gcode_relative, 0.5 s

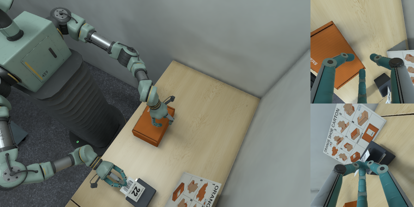R 644 -282 150, 92 -9 -37, -37 4 -93, 0, tips 0 -8 146, 6 3 146, -6 3 146. L 686 79 201, 34 0 -94, 94 0 34, 44, tips 0 30 146, 26 -15 146, -26 -15 146. Base. Camera 846 -258 1111, -25 40 -88, 88 47 -4

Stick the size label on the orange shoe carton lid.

T1 G91 G1 X-28.3 Y102.9 Z19.7 A-0.2 B-0.2 C1.5 S0.0
T2 G91 G1 X-0.2 Y0.2 Z0.1 A0.0 B0.0 C0.0 S44.4
